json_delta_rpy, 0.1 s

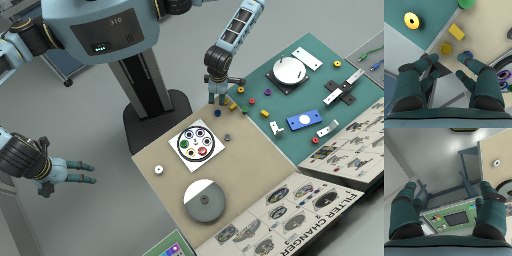R 527 -214 235, 0 0 -100, 0 100 0, 112, tips 19 -66 131, 19 66 131, -19 66 131, -19 -66 131. L 306 297 51, 0 -1 -100, 88 -48 1, 33, tips 19 25 131, 19 -25 131, -19 -24 131, -19 24 131. Base. Camera 827 139 995, -41 3 -91, 28 96 -10

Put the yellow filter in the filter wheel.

{"left": {"position": {"x": 0.3, "y": 0.6, "z": -0.2}}}
